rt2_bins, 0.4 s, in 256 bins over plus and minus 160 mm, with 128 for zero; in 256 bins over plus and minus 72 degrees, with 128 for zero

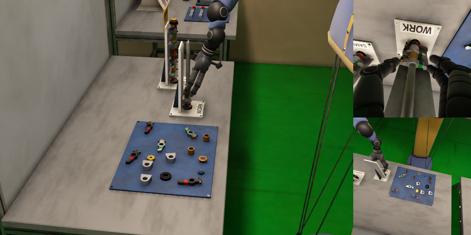R 627 -494 123, 39 -9 -92, 8 99 -6, 73, tips 0 -44 181, 15 53 178, -15 51 183. Base. Camera 666 1321 1022, 1 -86 -51, -100 -1 0

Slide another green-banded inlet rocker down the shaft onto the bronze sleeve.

0 128 128 127 128 128 128 111 128 108 128 128 137 127 128 148 128 128 128 128
